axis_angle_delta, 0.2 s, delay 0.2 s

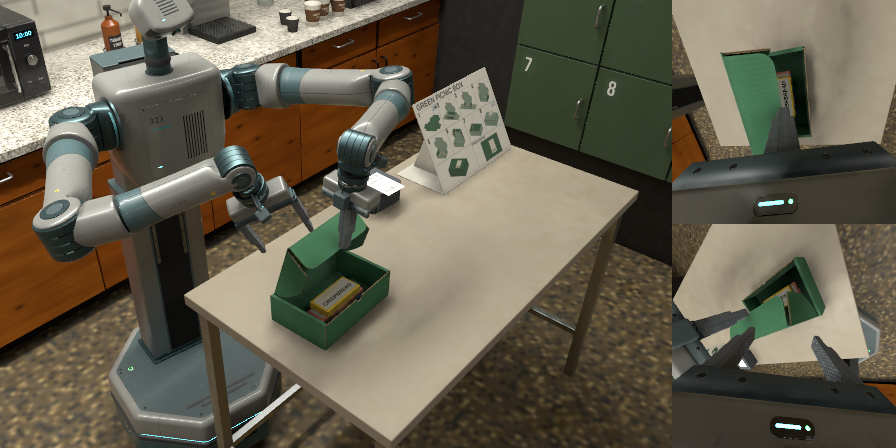R 574 28 264, -10 47 -88, -42 -82 -39, 106. L 618 163 214, -10 -2 -99, 96 24 -11, 0. Base. Camera 1619 -630 1155, -65 50 -57, 60 80 1

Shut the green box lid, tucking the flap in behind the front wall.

right position: -0.1 1.9 -8.8; rotation: 0.34 -0.44 0.83 34.4; gripper: 11.5
left position: 2.6 0.6 -2.0; rotation: -0.24 0.97 -0.02 2.3
base: 0.0 0.0 0.0
